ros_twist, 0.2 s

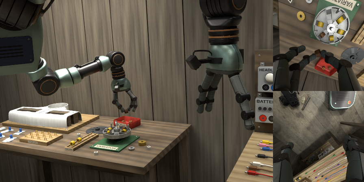R 448 -432 1120, 0 0 -100, 0 100 0, 126, tips 0 -75 146, 12 74 147, -12 74 147. L 523 390 938, 12 0 -99, -81 58 -10, 23, tips 0 14 146, 12 -41 146, -12 -12 147. Base. Camera 28 -981 1323, 37 91 -21, 92 -39 -7

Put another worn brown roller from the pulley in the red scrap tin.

right_twist: {linear: {x: 0.000, y: 0.000, z: 0.000}, angular: {x: 0.00, y: 0.00, z: 0.00}}
right_gripper: {position: 0.126}
right_thumb: {thumb_x: 0.000, thumb_y: 0.000, thumb_z: 0.000}
right_index: {index_x: 0.000, index_y: 0.000, index_z: 0.000}
right_middle: {middle_x: 0.000, middle_y: 0.000, middle_z: 0.000}
left_twist: {linear: {x: 0.132, y: 0.196, z: -0.062}, angular: {x: 0.06, y: -0.34, z: 0.48}}
left_gripper: {position: 0.009}
left_thumb: {thumb_x: 0.000, thumb_y: 0.000, thumb_z: 0.000}
left_index: {index_x: 0.000, index_y: 0.000, index_z: 0.000}
left_middle: {middle_x: 0.000, middle_y: 0.000, middle_z: 0.000}
cmd_vel: {linear: {x: 0.000, y: 0.000}, angular: {z: 0.00}}
